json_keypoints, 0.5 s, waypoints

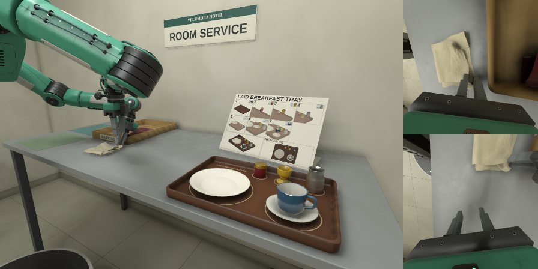R 372 -268 126, -1 0 -100, 94 34 -1, 39. L 481 -121 25, -42 11 -90, 87 -23 -43, 14. Base. Camera -182 -993 335, 83 49 -25, 51 -86 0
{"right": {"points": [372.8, -268.2, 246.3, 344.1, -278.6, 126.5, 399.9, -258.2, 126.1]}, "left": {"points": [530.7, -134.1, 133.3, 495.4, -125.3, 17.8, 466.0, -117.4, 32.2]}, "base": [0.0, 0.0, 0.000]}

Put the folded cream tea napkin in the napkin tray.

{"right": {"points": [372.6, -268.1, 246.4, 343.9, -278.5, 126.6, 399.8, -258.1, 126.2]}, "left": {"points": [531.1, -132.0, 157.5, 503.7, -125.3, 39.6, 473.4, -117.3, 51.9]}, "base": [0.0, -0.1, 0.000]}
